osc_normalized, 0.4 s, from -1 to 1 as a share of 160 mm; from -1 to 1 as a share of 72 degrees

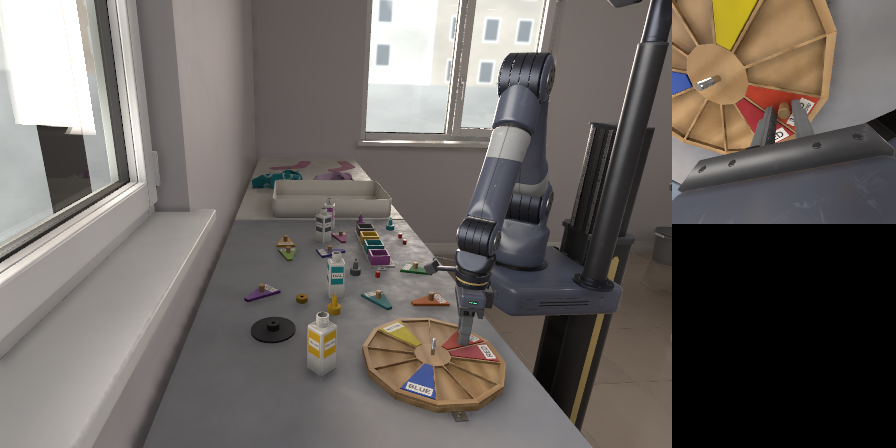R 314 275 32, 1 1 -100, -30 -95 -1, 25. Base. Camera 678 1009 531, -11 -94 -32, -99 10 3

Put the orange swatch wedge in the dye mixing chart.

[-0.004, 0.001, 0.067, 0.000, 0.000, 0.000, 0.32, 0.000, 0.000, 0.000]
